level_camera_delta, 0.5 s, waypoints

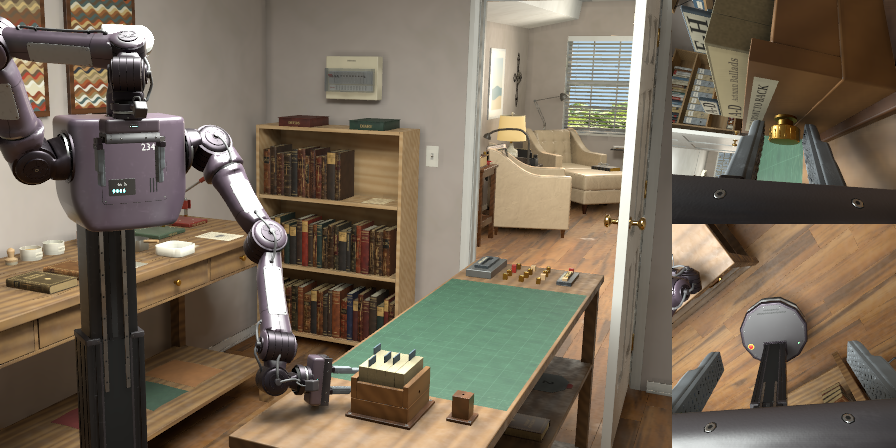R -414 235 1667, 0 100 0, -84 0 -55, 110. L 56 741 1864, 93 13 35, -8 98 -16, 33. Base. Camera 1650, 0 19 98, 100 -1 0

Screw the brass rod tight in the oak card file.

R500500500 L500501502440500529500 B500500500
